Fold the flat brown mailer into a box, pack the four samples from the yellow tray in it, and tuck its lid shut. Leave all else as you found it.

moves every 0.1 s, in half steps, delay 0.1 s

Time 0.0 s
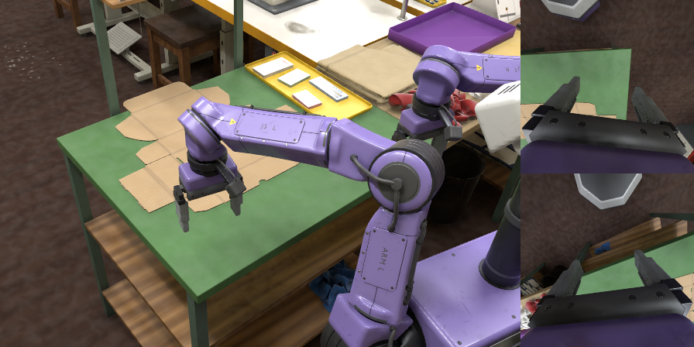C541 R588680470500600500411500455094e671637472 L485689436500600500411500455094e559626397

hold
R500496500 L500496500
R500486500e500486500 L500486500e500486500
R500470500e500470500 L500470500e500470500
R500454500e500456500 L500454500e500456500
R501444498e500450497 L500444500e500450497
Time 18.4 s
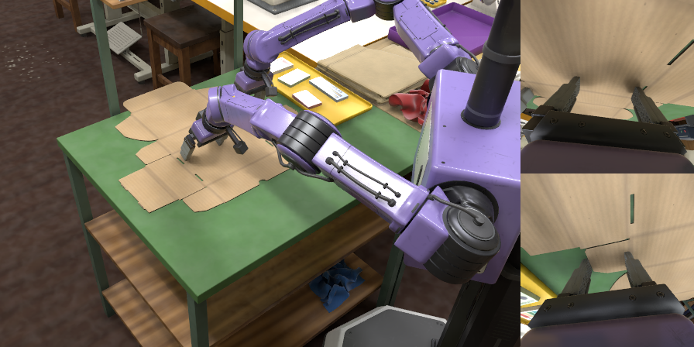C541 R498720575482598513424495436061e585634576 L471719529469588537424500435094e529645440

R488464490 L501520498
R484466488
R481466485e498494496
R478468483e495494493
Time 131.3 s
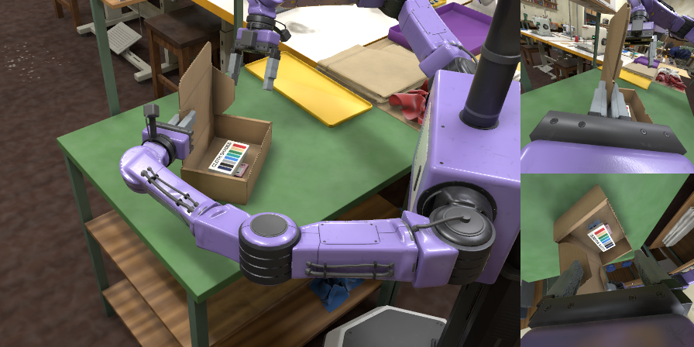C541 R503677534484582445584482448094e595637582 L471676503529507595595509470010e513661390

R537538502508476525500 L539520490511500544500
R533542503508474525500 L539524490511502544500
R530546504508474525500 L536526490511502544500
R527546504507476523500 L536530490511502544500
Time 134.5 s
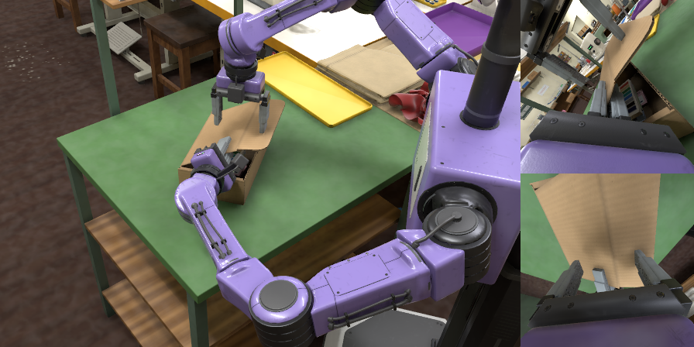C541 R497686504499600500597501476094e566621551 L490691498522509597547586482010e518674372

R448534514510500536500
R456514513509500533500
R474504507507500526500 L507502501501502498500
R488504506505500519500 L508506499502502501500
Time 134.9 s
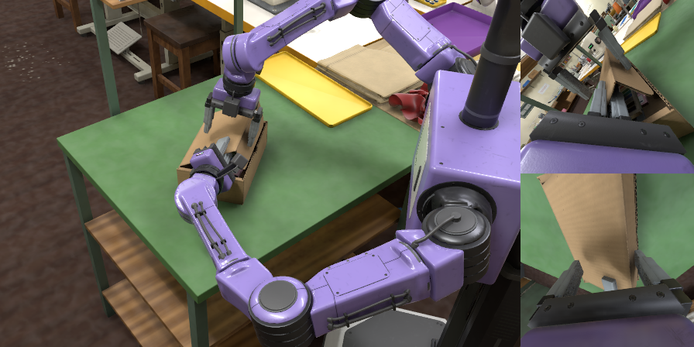C541 R489692506481598504595519477094e566623553 L490691498521509597548586482010e518674372

R498512503 L511514499504502511500
R504520501 L514522498505502519500
R508524499500502500500 L514528498505502522500
R513516500499502494500 L512526497505502519500
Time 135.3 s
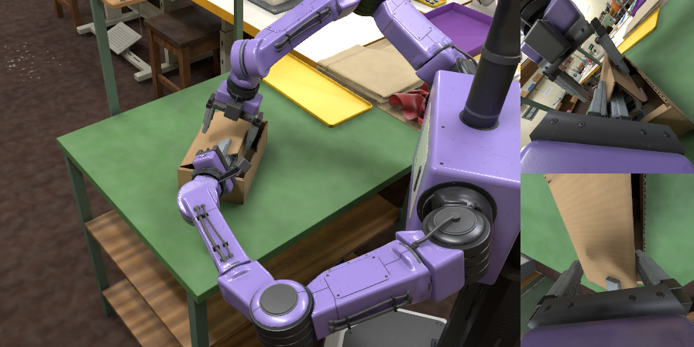C541 R489694506475597506594525477094e567623554 L491693498520508598539591484010e519676371

R522476507 L510520498
R525436520500500497500e532480521 L507512498502502504500
R497426533498500496500 L506508499
R463452542496500492500 L503506500500502497500
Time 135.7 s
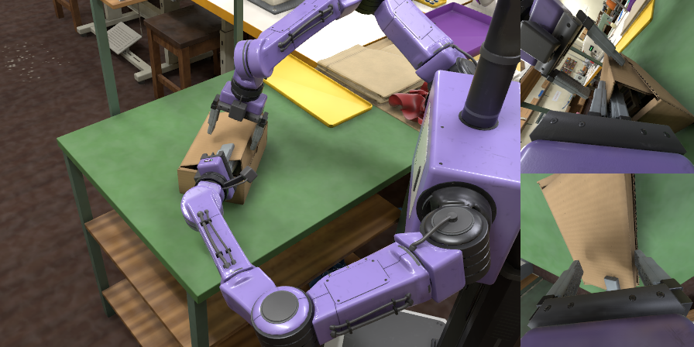C541 R493692507478597506595523477094e569621555 L492695498519508598531594486010e520678371

R450496534498500490500
R461524520
R482526506
R493514502
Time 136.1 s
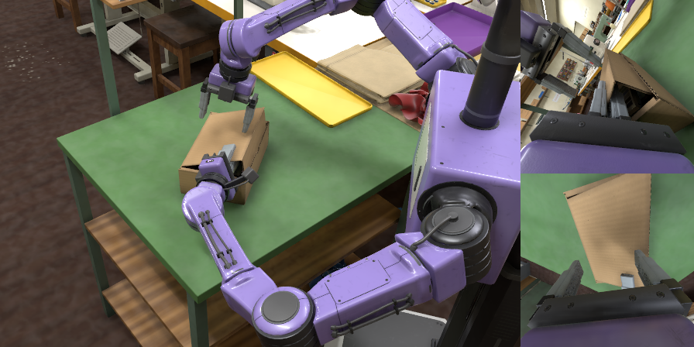C541 R487688513483598504596518476094e567623555 L492695498520508598531594486010e520678370

hold
hold
hold
R497502500 L495502483500500497513
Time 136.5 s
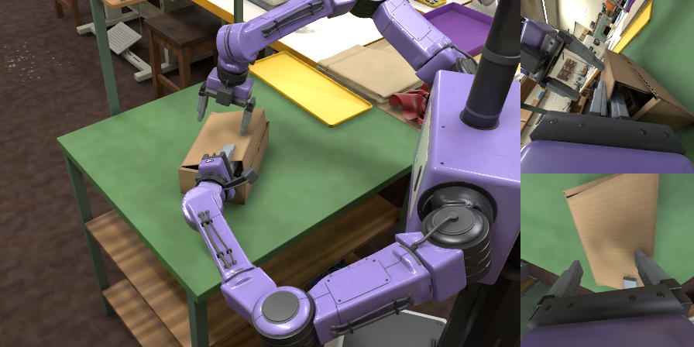C541 R486689513482598504595518476094e566624554 L492695498520508598531594486010e520678371

R497502500500498500500 L490500464
L486500438
L487494423
L488484416
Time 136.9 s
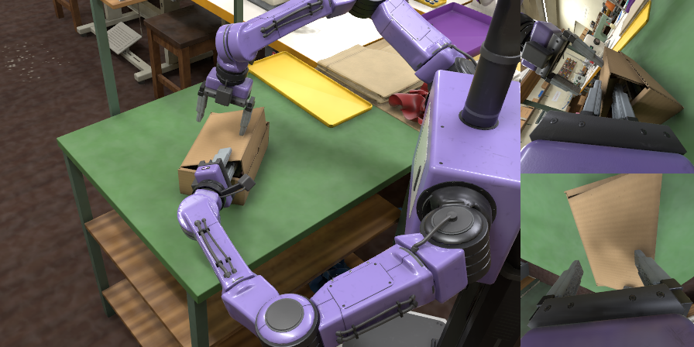C541 R486689513483598504596518477094e566624554 L490695489520508598532594486023e522677364

R501506498 L487472418e528484446
R504520498 L490444436e522478456
R510536498 L494426457
R510546498 L498438480
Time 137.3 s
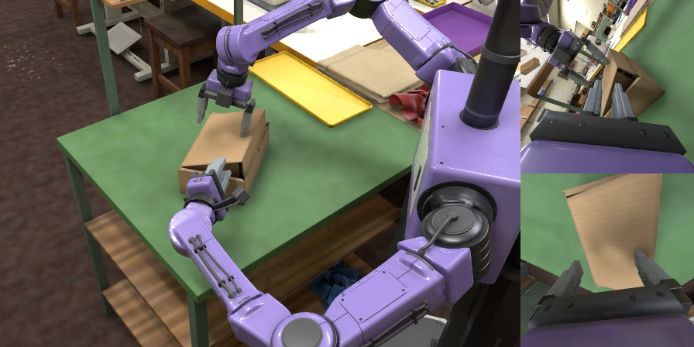C541 R486691513483598504596518477094e566624555 L489689477520508598532594486023e526674356

R508548499e495518509
R504540501e494518508
R503530500e493516505
R500522500
